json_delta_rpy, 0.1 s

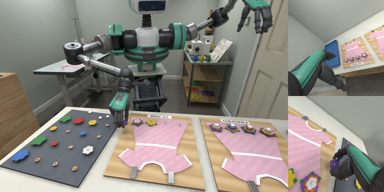R 539 -188 861, 3 -1 -100, 89 -45 3, 33, tips 15 23 124, 24 70 126, 6 71 125, -10 43 56, -22 42 51. L 446 396 1221, 0 0 -100, -100 0 0, 96, tips 15 12 123, 21 -106 124, 4 -106 125, -13 -107 122, -28 -104 102. Base. Camera 1083 -152 1264, -89 10 -45, 13 99 -3

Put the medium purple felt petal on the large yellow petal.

{"right": {"position": {"x": -8.5, "y": 21.5, "z": -0.1}, "grip": 0.19}}
